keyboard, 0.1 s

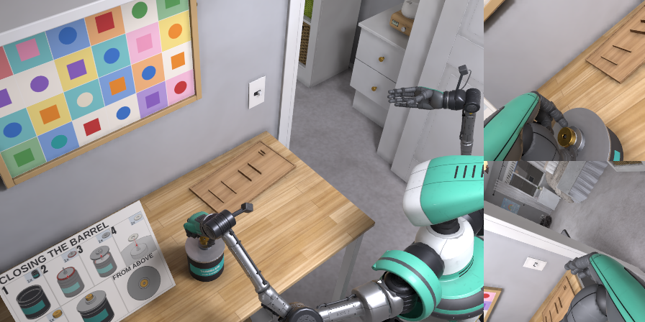R 539 1079 1336, -96 1 -26, -24 39 89, 96, tips 15 -12 123, 21 106 124, 4 106 125, -13 107 122, -28 104 102. L -93 1245 883, 0 100 1, 59 1 -81, 20, tips 14 -23 124, 15 -70 125, 7 -45 65, -10 -41 59, -22 -41 54. Base. Camera 1394, 1 72 69, 100 -1 0

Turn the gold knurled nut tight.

L> x4 thumb 0 -3 -1 index 0 3 -1
